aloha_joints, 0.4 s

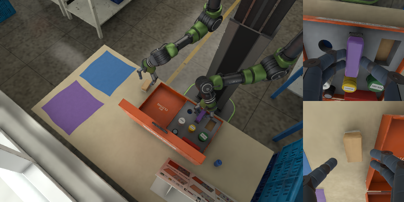R joints 14 -16 104 -36 -65 -99, 400 -352 885, 20 3 -98, -14 99 0, 61, tips 0 -39 145, 12 38 146, -12 38 147. L joints -41 -1 88 -33 -107 -49, 387 36 871, 13 -4 -99, -2 100 -5, 21, tips 0 19 144, 12 -19 146, -12 -20 146. Torso joints 785. Base. Camera 949 88 1964, -37 -27 -89, -60 80 1
[-0.723, -0.020, 1.538, -0.571, -1.866, -0.848, 0.17, 0.000, 0.019, 0.144, 0.012, -0.019, 0.146, -0.012, -0.020, 0.146, 0.249, -0.281, 1.808, -0.634, -1.136, -1.722, 0.48, 0.000, -0.039, 0.145, 0.012, 0.038, 0.146, -0.012, 0.038, 0.147, 0.785, 0.000, 0.000, 0.000]

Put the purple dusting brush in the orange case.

[-0.723, -0.015, 1.494, -0.565, -1.833, -0.827, 0.05, 0.000, 0.011, 0.142, 0.012, -0.010, 0.143, -0.012, -0.012, 0.143, 0.249, -0.281, 1.808, -0.634, -1.135, -1.722, 0.49, 0.000, -0.039, 0.145, 0.012, 0.039, 0.146, -0.012, 0.039, 0.147, 0.785, 0.000, 0.000, 0.000]
